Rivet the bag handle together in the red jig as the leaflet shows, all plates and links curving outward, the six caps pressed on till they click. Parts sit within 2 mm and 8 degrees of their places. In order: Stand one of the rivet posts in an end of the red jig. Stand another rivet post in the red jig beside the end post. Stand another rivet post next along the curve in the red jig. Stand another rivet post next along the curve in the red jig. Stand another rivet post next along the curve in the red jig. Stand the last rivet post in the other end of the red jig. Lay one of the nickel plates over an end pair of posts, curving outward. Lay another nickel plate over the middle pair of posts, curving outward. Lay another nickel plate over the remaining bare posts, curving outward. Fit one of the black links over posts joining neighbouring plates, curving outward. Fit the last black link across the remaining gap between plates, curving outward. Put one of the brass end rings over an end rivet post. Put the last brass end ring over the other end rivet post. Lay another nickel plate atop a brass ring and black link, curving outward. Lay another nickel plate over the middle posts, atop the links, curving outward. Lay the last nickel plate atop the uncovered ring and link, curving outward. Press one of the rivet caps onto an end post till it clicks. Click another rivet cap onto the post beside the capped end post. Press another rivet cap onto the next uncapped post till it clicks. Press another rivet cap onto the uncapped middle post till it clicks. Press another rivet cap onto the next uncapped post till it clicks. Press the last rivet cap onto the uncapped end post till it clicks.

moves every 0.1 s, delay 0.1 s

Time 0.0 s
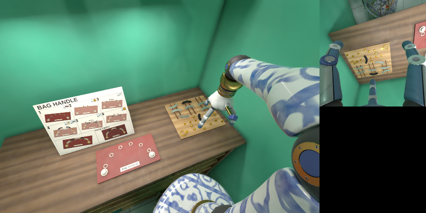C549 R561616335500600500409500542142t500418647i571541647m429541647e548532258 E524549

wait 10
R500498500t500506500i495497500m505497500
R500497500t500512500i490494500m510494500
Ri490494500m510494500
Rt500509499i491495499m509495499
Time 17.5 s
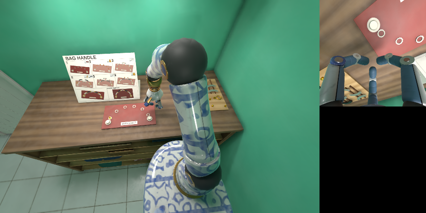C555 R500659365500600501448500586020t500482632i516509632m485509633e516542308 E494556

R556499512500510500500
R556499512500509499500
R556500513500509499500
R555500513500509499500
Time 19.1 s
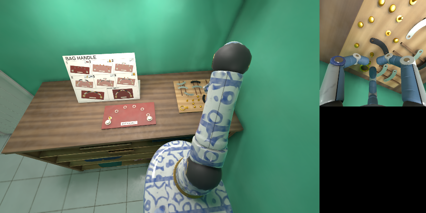C555 R588661384500600500487500599020t500482632i516509632m485509633e551556327 E494556

R500505500
R500502500
hold
hold
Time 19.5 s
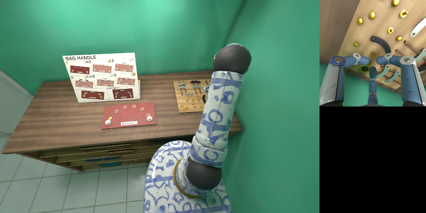C555 R589663384500600500487500599020t500482632i516509632m485509633e551557327 E494556

hold
hold
R500505500
R500511500
R500516500
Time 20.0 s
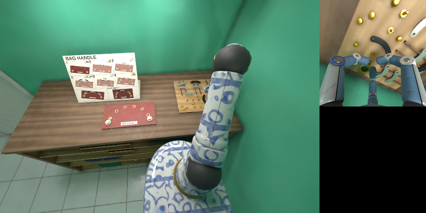C555 R589665384500600500487500599020t500482632i516509632m485509633e551558328 E494556

R500518499t500503500i498499500m502499500e499508508
R500515499t500505500i496498500m504497500
R500509500
R500505500t500504500i496498500m504497500
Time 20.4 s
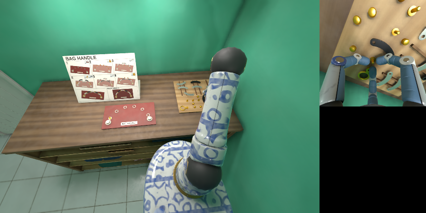C555 R589672384500600500487500599014t500486632i514508632m487508633e551561331 E494556

Rt500504501i496498500m505498500
Ri496498500m505498500
R500500500t500504500i496498500m505498500
Rt500505500i496498500m505497500
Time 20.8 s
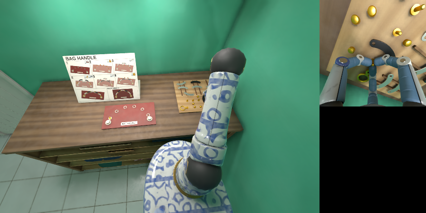C555 R589673384500600500487500599005t500490633i510505633m492505633e551561331 E494556

Rt500501499i499499499m501499499
Rt500502498i496498497m504498496
Rt500503496i494497495m505497494
R500499500
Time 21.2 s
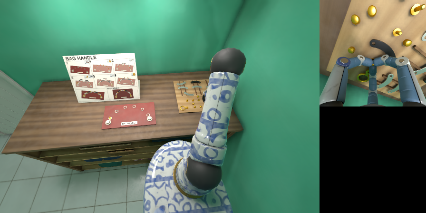C555 R589673384500600500487500599002t500491632i509505632m493504632e551561331 E494556

R500492500m505497497
R499484500t500503498i495497497
R497478500
R492475499
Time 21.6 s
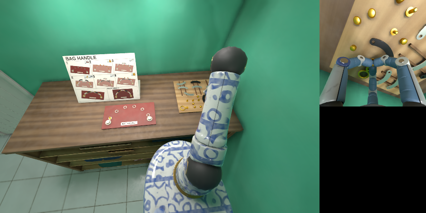C555 R588667384500600500487500599002t500491632i508505632m493504632e550558329 E494556

R480478497
R466484494
R455491493
R450495492
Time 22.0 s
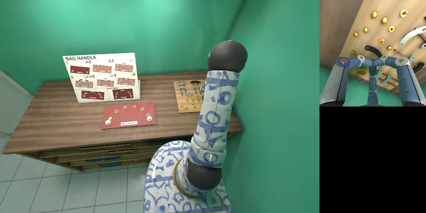C555 R575660382500600501487499599002t500491632i508505632m493504632e542551323 E494556

R446498492
R444499492
R444500491
R444500491499501500500
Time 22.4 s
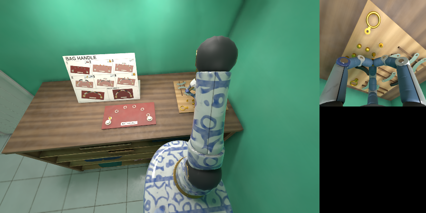C555 R551659379500600501487499599002t500491632i508505632m493504632e531546318 E494556

R444500491
R444500491
R444500492
R444499491500501501500
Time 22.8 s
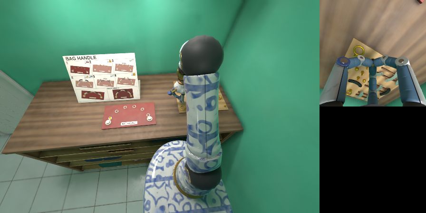C555 R527660375501600500488500599002t500491632i508505632m493504632e521544314 E494556

R444500491
R444500491
R444500492e474504492
R444500491
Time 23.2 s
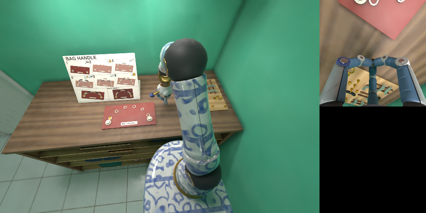C555 R502659372500600500489500599002t500491632i508505632m493504632e511545310 E494556

R444500491
R444500492500501500500
R444500491
R444500491
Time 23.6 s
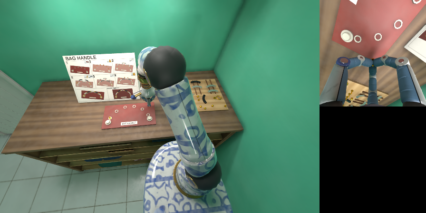C555 R478659368501600500490500599002t500491632i508505632m493504632e500548308 E494556

R444500491500500501500
R444500492
R444500491500501501500
R445501491
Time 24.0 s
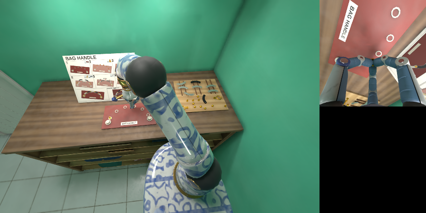C555 R454659365501600500490500600002t500491632i508505632m493504632e489554307 E494556

R448503492
R452506493
R463513495
R476519496
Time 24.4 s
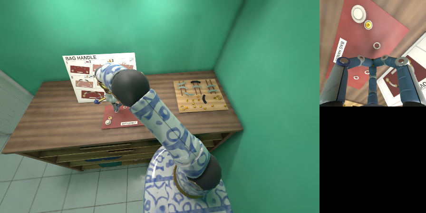C555 R434662362501600500491500600002t500491632i508505632m493504632e479563307 E494556

R489518498t500502499i495497496m505498496
R497513499
R500507500
R501504500
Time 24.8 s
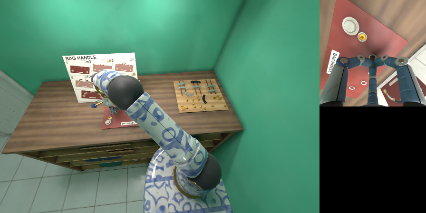C555 R431668362500600500491500600002t500491632i508504632m493504632e477567308 E494556

hold
hold
hold
R500503500
R501506500
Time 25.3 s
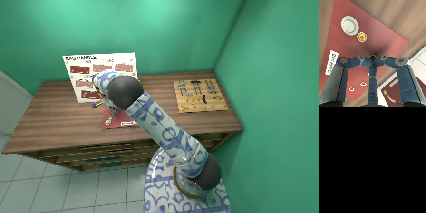C555 R431669362500600500491500600002t500491632i508504632m493504632e477567308 E494556

R501507501
R501506500
R500505500
R500504500
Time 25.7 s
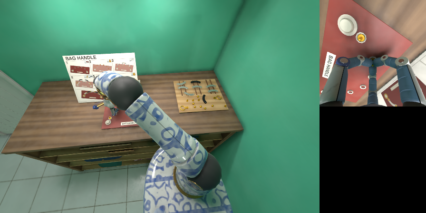C555 R431672362500600500491500600002t500491632i508504632m493504632e476569309 E494556

hold
hold
hold
Rt500501499i498498498m502499498
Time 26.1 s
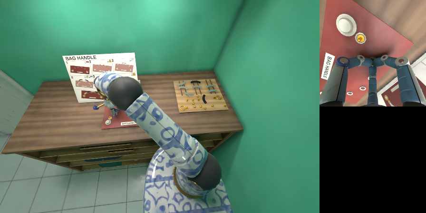C555 R431673362500600500491500600002t500491632i508504632m493504632e476569309 E494556

Rt500500499i499500500m501500500
Rt500499500i501501500m499500500
Rt500498500i501501500m499501500
Rt500498500i502501499m498501499
Rt500497500i503501500m498502500
Rt500496500i505503500m495503500
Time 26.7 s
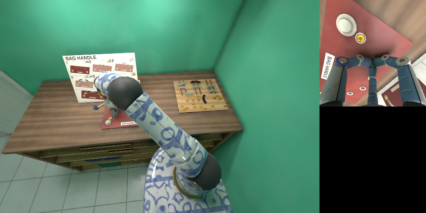C555 R431673362500600500491500600006t500488632i510506632m491505632e476569309 E494556

Rt500496500i503502501
hold
hold
R500496500
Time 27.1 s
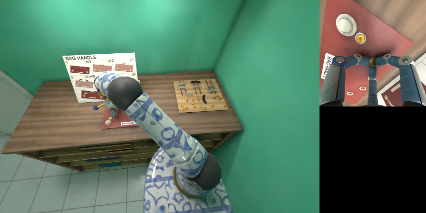C555 R431673362500600500491500600015t500484632i513508632m487508632e476569309 E494556

R500488500
R503479500t500498500i502501500m498501500
R508472501
R519474503
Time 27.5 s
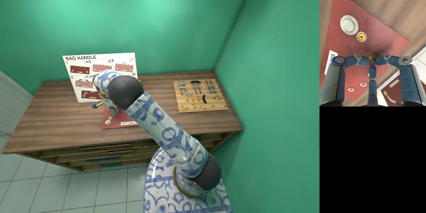C555 R432666362500600500491500600017t500483632i514508632m486508632e479564307 E494556

R533481506
R544489508e520479497
R550495508
R553498508
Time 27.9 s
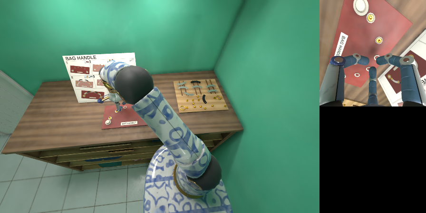C555 R447659364499600500491500600019t500482632i515509632m485509632e487555306 E494556

R555499509
R555499510
R555499509
R555499509500500499500
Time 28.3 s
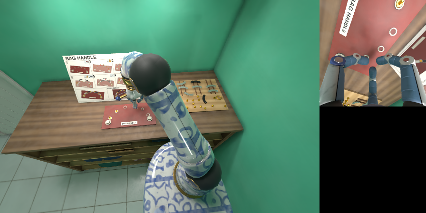C555 R470659368499600500491500600019t500482632i515509632m485509632e499548308 E494556

R555500509
R555500509
R555500510
R555499509
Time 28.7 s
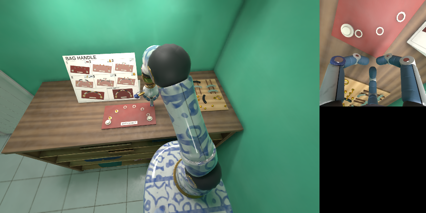C555 R494659371500600500491500600019t500482632i515509632m485509632e509545310 E494556

R555500509
R555500509
R555500509
R555499509
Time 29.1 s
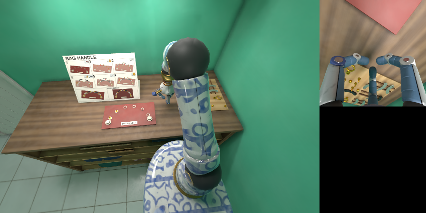C555 R518659375500600500491500600019t500482632i515509632m485509632e519544313 E494556

R555499509e519503510
R554500509e519504510
R554500510e521506511
R555501509e523507511
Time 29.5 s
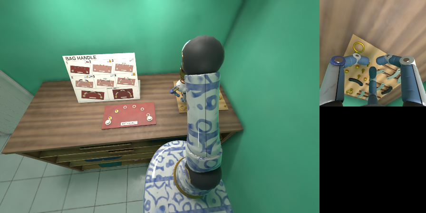C555 R542659379500600500491500600019t500482632i515509632m485509632e528546318 E494556

R554501509e523508511
R548502508e521509511
R540504507e518509510
R527506504501499500500e513508508
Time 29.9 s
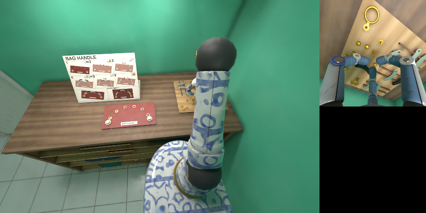C555 R563660382500600500491500600019t500482632i515509632m485509632e538550323 E494556

R513509502
R503508500
R500505500
hold
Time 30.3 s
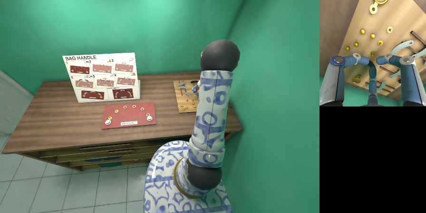C555 R569663383500600501490499599019t500482632i515509632m485509632e540552325 E494556

hold
hold
hold
R499505500
R499511500
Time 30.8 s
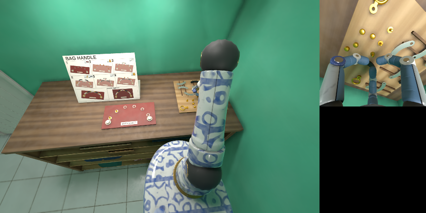C555 R568664383500600501490499599019t500482632i515509632m485509632e540552325 E494556

R500516500
R500518500t500503500i498499500m502499500
R500515500t500505500i496498500m504498500
R500509500
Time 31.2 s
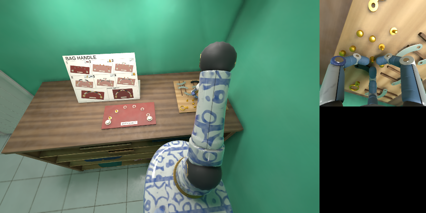C555 R568671383500600500490500599016t500485632i514508632m486508632e540556328 E494556

R500504500t500504500i496498500m504498500
R500502500t500504500i496498500m504498500
R500501500t500504500i496498500m504498500
Rt500504500i496497500m504498500
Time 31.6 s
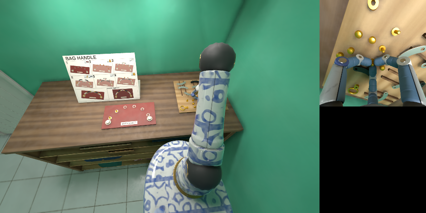C555 R568672383500600501490499599006t500490632i509506633m491506632e541556329 E494556

Rt500504500i496497500m504497500
Rt500500499i499499499m501499499
Rt500502498i496498497m503498497
Rt500503497i495497495m505497495
R500499500
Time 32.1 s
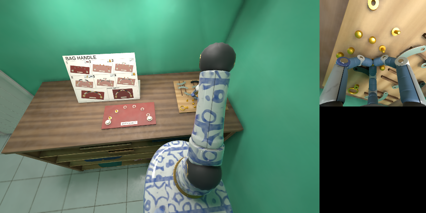C555 R568672383500600501490499599003t500491632i508504633m492505632e541556329 E494556

R500493500
R500486500i496498497
R498479500m504498497
R494475499
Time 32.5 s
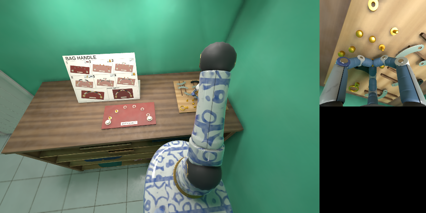C555 R568668383500600501490499599002t500491632i508504632m492505632e540554326 E494556

R482478498
R470484497
R459490495
R453494495
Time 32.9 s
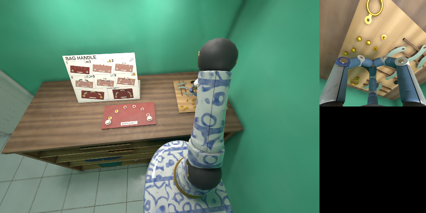C555 R559660382500600501490499599002t500491632i507504632m492505632e534548321 E494556

R449498494
R447500494499501500500
R447500494
R447499493
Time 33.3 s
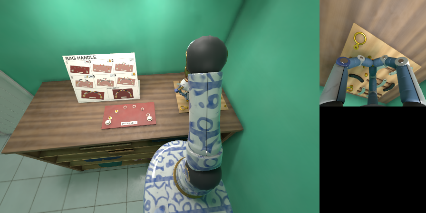C555 R537659380500600500491500600002t500491632i507504632m492505632e524546317 E494556

R446499493
R446500494
R446500494
R447500494
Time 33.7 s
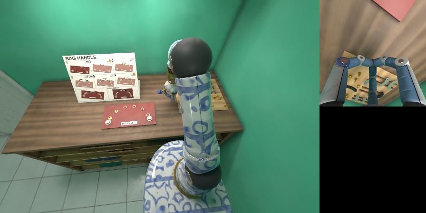C555 R514659377500600500491500600002t500491632i507504632m492505632e514546314 E494556

R446500493
R446500493e475505494
R447500494e474507495
R447500494
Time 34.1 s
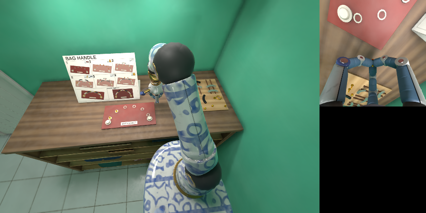C555 R490659375500600500490500600002t500491632i507504632m492505632e503549312 E494556

R446500494
R446500494
R447501494
R449501494
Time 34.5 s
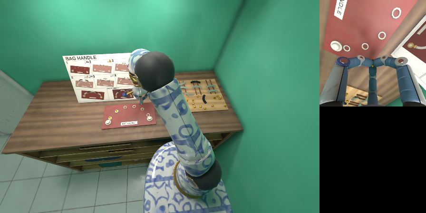C555 R467659373500600500491500600002t500491632i507504632m492505632e493554310 E494556

R451503494
R455507494500501501500
R467514496
R481520498
